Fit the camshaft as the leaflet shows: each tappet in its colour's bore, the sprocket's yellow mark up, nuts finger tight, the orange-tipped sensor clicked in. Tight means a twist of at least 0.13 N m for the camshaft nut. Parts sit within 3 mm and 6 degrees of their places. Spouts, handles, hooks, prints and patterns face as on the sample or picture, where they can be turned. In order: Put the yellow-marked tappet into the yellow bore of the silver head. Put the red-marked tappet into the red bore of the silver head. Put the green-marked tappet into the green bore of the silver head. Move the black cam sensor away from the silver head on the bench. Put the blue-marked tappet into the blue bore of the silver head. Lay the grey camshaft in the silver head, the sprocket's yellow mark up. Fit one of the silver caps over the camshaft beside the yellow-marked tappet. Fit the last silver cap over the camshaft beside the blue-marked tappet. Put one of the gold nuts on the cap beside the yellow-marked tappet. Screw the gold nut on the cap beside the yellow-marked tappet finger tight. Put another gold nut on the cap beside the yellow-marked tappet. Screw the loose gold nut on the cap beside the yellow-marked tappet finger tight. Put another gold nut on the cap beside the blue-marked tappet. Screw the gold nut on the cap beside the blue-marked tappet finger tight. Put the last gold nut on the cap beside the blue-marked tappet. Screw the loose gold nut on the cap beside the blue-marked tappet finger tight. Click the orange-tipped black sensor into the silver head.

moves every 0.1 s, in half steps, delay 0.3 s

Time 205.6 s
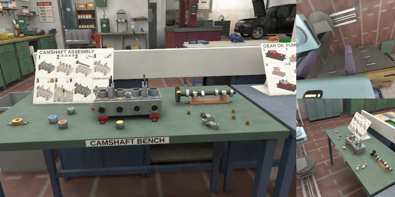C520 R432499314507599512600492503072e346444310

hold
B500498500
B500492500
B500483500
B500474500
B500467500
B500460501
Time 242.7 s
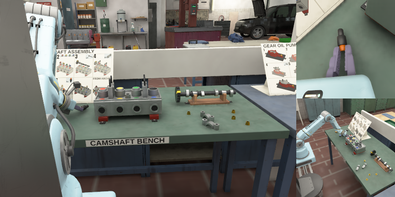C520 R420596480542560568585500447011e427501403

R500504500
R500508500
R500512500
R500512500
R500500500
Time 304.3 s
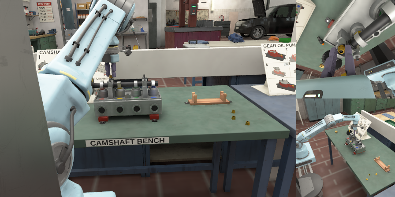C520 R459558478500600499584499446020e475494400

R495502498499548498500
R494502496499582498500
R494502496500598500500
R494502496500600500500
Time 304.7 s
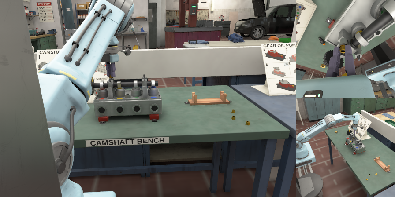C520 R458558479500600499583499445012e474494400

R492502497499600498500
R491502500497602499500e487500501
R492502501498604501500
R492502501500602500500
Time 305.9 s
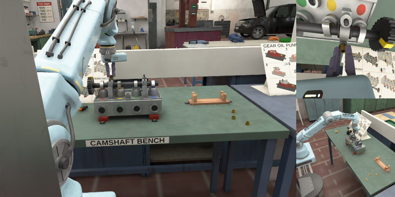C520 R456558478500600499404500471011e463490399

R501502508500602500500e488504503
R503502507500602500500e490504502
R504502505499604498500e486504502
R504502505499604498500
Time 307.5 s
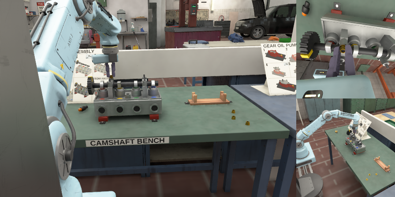C520 R458558480500600499595500530011e447491401

R496504495497560499500e482504499
hold
R497504497500502500500
hold
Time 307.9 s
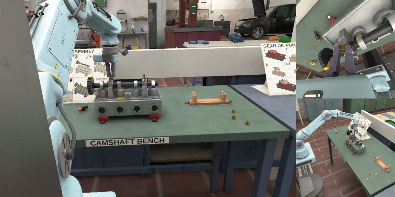C520 R459558479500600499590500456011e442491400

hold
R498504496498498501510
R502504495498492501508e492504501
R504502498500462500500e496504502
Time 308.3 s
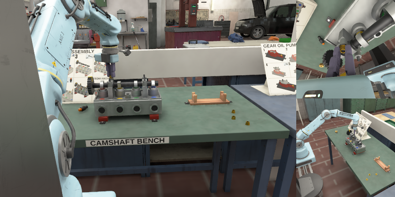C520 R459558479500600499585500448011e442491400

R502500505500430500500
R503498507500412500500
R501500508500404500500
R500500509501398502500
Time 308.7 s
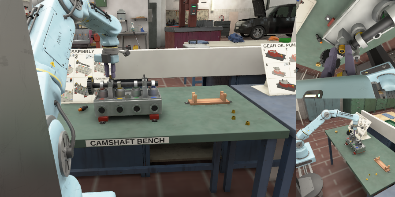C520 R459559478500600499591500459019e441491400

R499500507501398502500
R496500506500396500500
R494500507500396500500
R492502506501398502500
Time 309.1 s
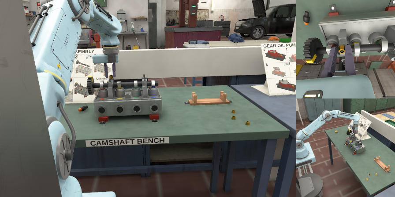C520 R459558480500600499596500528019e446492401

R493500503501396502500
R492498501500396500500
R492500501500396500500
R491500500500396500500
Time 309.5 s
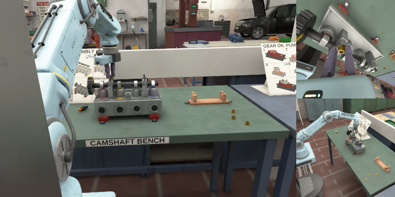C520 R458559481500600499548501588019e450492402

R492500497500396500500
R493500494500398500500
R495500494500398500500
R497500493500398500500e525494497
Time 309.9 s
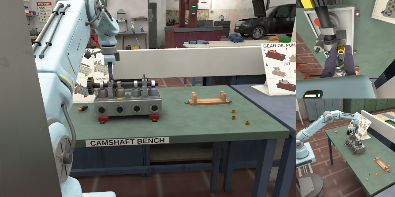C520 R456558481500600499471501596019e453492402

R497500493499396503500
R499500492501396502500
R499500492500396500500
R500498491500396500500
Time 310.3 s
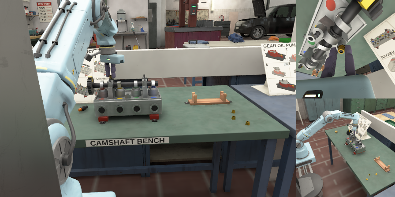C520 R455558480501600499412501548019e457491401

R503500492501396502500
R506500493501398502500
R506500495500398500500
R506500495500398500500
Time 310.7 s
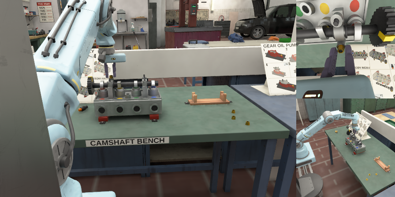C520 R455558478500600498404500471019e462490400

R506500495501396502500
R507500497501398502500
R509500500501400502500
R509500500500402500500
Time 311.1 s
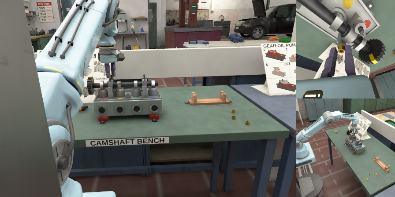C520 R456558477501600498452499412019e466490399

R510500502500402500500e523512503
R506500504501400502500e527518505
R507502506499402503500e536528508
R505500506500418500500e537532509
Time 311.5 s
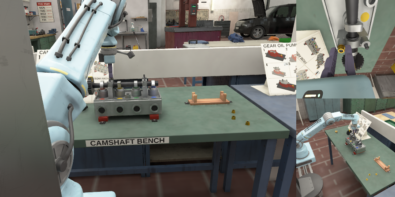C520 R458558477500600499526499403019e470490398

R504500505500456500500
hold
hold
hold
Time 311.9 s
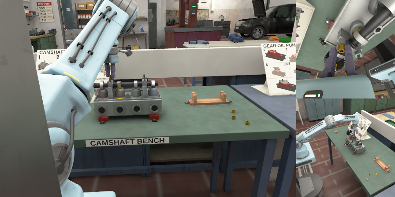C520 R459558478500600499582499443019e478496400

R498500501500500500487
R495500502500506500500
R494502501500542500500
R495502498500578500500
R497502497499594498500
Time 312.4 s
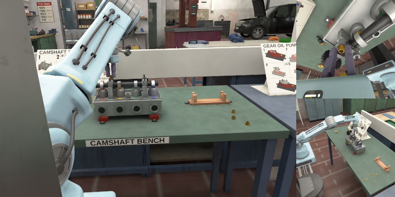C520 R459558478500600498586499448019e478496400

R495502498499598498500e493494499
R495502498499598498500
R496502500499600498500
R496502500499598498500
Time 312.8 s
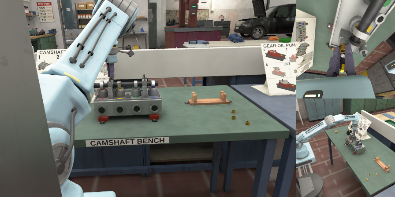C520 R458558478500600498551499414011e476495400

R496502502499596498500
R495502502499598498500e487498501
R495502504499600498500
R495502504499602498500
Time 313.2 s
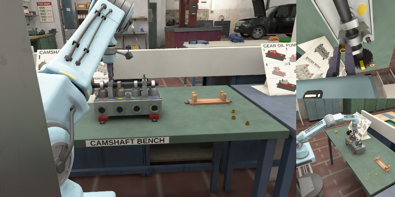C520 R457558478500600499479499402011e474493400

R497502503499602498500
R498502505499604498500
R498502505499604498500
R500502504499602498500e488504503
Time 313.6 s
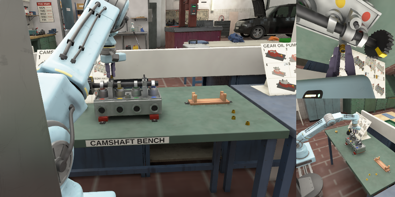C520 R456558478500600499418499443011e471493400

R500502504500602500500
R502502505500602500500
R502502505500604500500
R503502503500604500500
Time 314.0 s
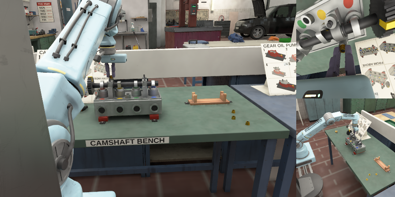C520 R456558479500600499402501518011e467492400

R503502503497602499500
R505502502497602499500
R504502500500602500500e491498500
R504502500500604500500
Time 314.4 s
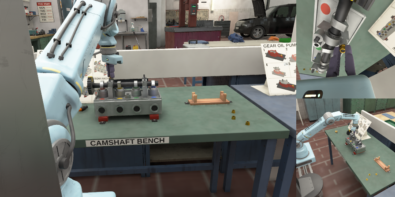C520 R456558480500600499443501582011e463492401

R504502498499602498500
R504502498499602498500
R503502497499602498500
R503502497500602500500e488492497
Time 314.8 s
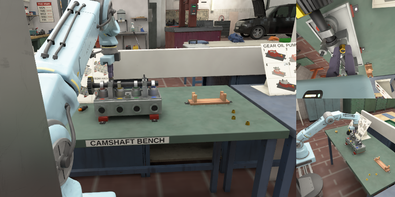C520 R457559481500600499507501600011e460492401

R502502495500602500500
R500502496499602498500
R500502496499602498500
R498502496499586498500
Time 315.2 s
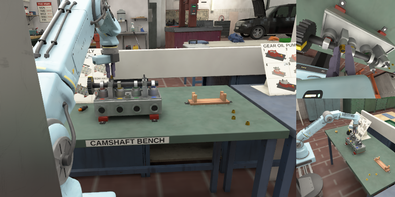C520 R458559480500600499581501558011e457491400

R498502496500556500500
R497502499500538500500e497498499
R497502499499532498500
R497502499499532498500
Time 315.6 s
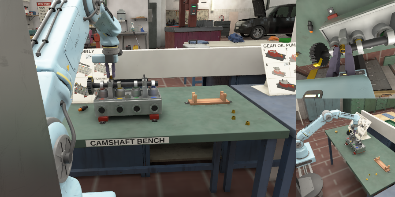C520 R459559479500600499599500489011e452490400

R497504499500532500500e463504501
R497504499500526500500e452508502
hold
hold
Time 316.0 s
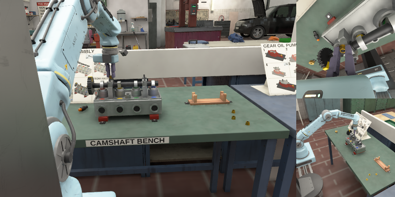C520 R458559479500600499593499462011e451489400

hold
R501502497500500500510
R504502498500494500508e489502500
R504502500500464500500e493504503
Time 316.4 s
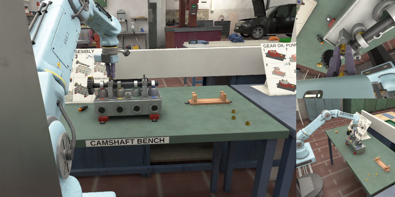C520 R458558478500600499587499451011e445490400

R502500505500432500500
R503500507500414500500
R501500508500406500500
R499500507501398502500
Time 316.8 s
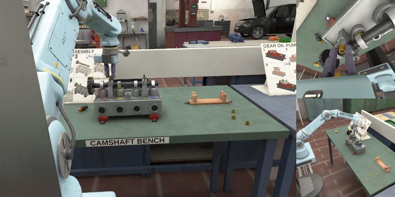C520 R459559478500600499592499461020e444490400

R499500507501396502500
R497500508500396500500
R494500507500398500500
R494500505501398502500
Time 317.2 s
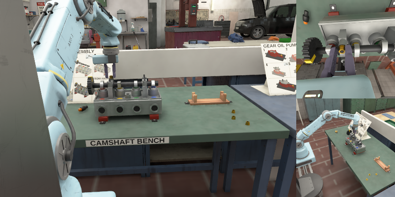C520 R459559480500600499595500530019e448491401

R493500503501398502500
R492500501500398500500
R492500501500396500500
R491500500500396500500e520502500
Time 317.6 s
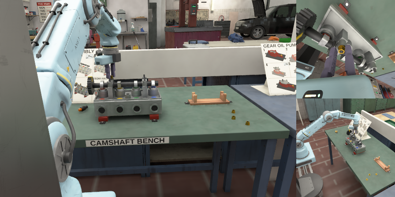C520 R458559481500600499546501589019e453492401

R492500497500398500500
R493500494500398500500
R493500494500396500500
R495500494501398502500
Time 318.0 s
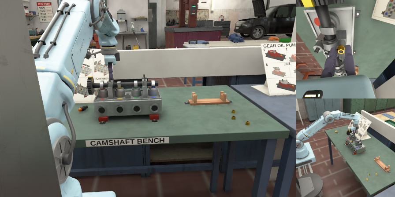C520 R456559481500600499469501595019e456492402

R497500493501396502500
R499500492500396500500
R500500491500398500500
R500498491500398500500
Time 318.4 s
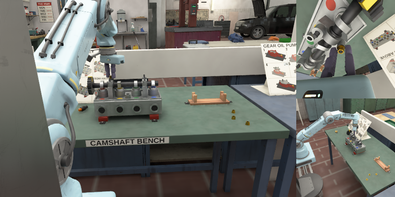C520 R455559480500600499411501546019e460491401

R503498492500396500500e527498497
R504500494501396502500
R508500494501398502500
R508500494500398500500
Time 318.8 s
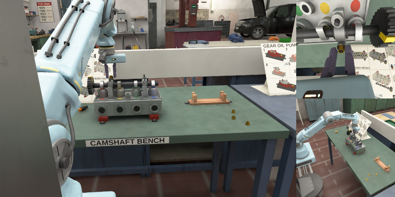C520 R455559478500600499405500470019e463490400

R506500495500396500500
R508502499501396502500
R509500500501400502500
R509500500500402500500
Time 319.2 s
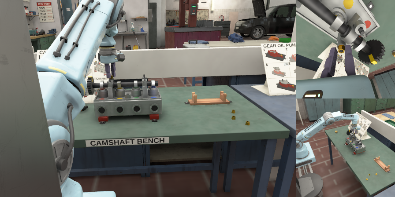C520 R456559477500600499453499411019e469490399

R508500503500402500500
R506500504498402501500e525522506
R507500506499400503500e542536510
R507500506501414502500e541536508
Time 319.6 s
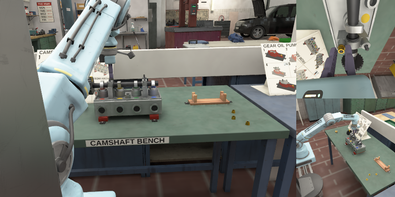C520 R458559477500600499520499402019e473491399

R503500503500454500500e522522505
R500500500500486500500
hold
hold
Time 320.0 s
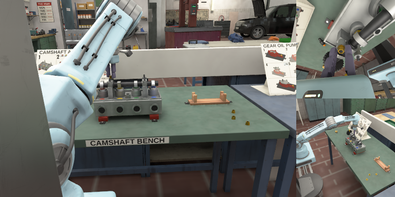C520 R459559478500600499584499446019e480497400

R496500502500500500487
R493500503500508500500
R495500502500542500500e480490500
R497500499499578498500e470478496
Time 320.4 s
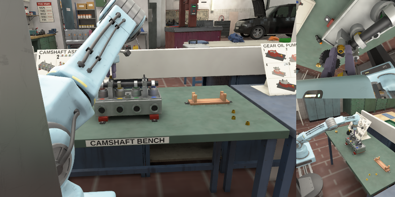C520 R459559478500600499588499452019e481498400

R497500497499596498500
R495500498499600498500
R496500500499598498500
R496500500499598498500
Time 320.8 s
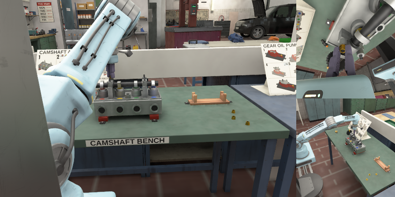C520 R458559478500600498569499428012e477496400

R496500500499598498500
R496500502499598498500
R496500502499600498500
R497500503499602498500
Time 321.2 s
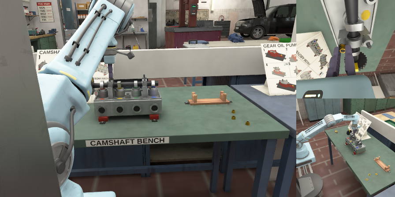C520 R457559478499600499501499400011e474494400

R497500503499602498500
R497500503499602498500
R498500505497602499500e485504505
R498500505497602499500
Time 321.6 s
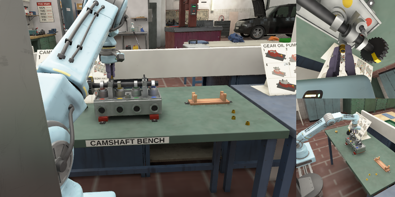C520 R456559478499600499432499427011e470492400

R500500504499604498500
R500500504499602498500
R502500504499602498500
R502500504499604498500
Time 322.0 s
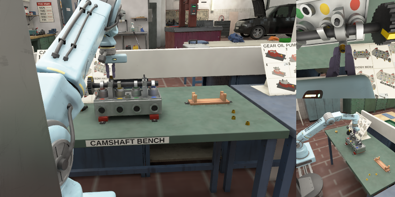C520 R455559479500600499400500496011e466492400

R502500504497604499500
R503500503498602501500e490504502
R503500503500604500500
R503500501500604500500
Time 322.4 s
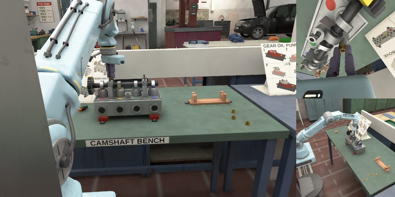C520 R456559480500600499426501568011e462491401

R503500501499602498500
R504500498499602498500
R504500498500602500500
R503500497500602500500e488496499
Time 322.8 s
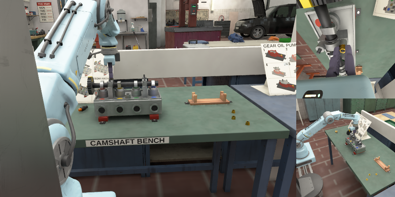C520 R457559481500600499496501600011e459492401

R500500500500488500500
hold
hold
hold
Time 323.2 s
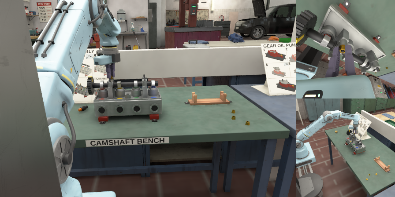C520 R458559480500600499566501575013e455491401

hold
R500500500500504500500
R500500500500508500500
R500500500500510500500
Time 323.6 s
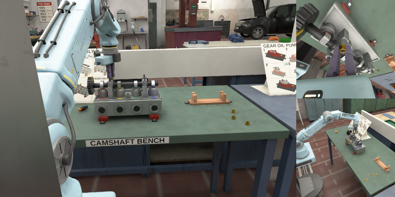C520 R458559480500600499546501589011e456491401

R500500500500510500500
R500500500500508500500
hold
hold
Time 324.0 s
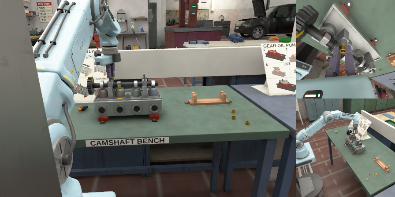C520 R458559480500600499550501586011e456491401

R502500504500502500510
R504500505500502500509
hold
hold
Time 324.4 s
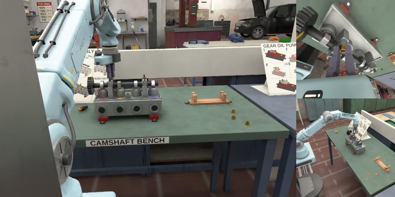C520 R458559480500600498552501585012e456491401

hold
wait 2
R504476500500500500505
R513456499500504500500
R546462490503520497500
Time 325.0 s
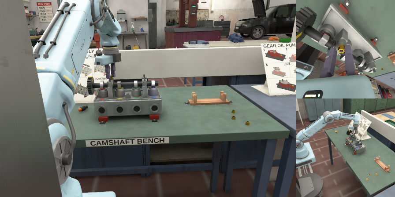C520 R458559481500600499553501585021e456492401

R581482481505534496500
R603490475506542495500
R606492476506546495500
R606494476506546495500
